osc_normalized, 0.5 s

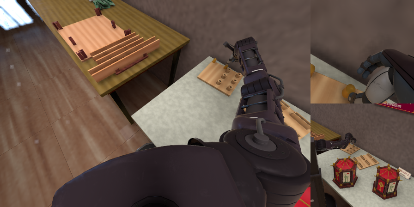R 549 -600 69, 14 -3 -99, 40 -91 8, 36, tips 13 15 104, 20 63 105, 6 63 105, -8 34 55, -18 33 50. Base. Camera 114 -17 533, 46 -10 -88, -21 -98 0

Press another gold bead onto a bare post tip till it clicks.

[-0.001, 0.000, -0.181, 0.000, 0.000, 0.000, 0.48, 0.001, 0.023, 0.000, 0.000, -0.041, 0.000, 0.000, -0.045, 0.000, 0.000, 0.000, 0.000, 0.000, 0.000, 0.000, 0.000, 0.000, 0.000]
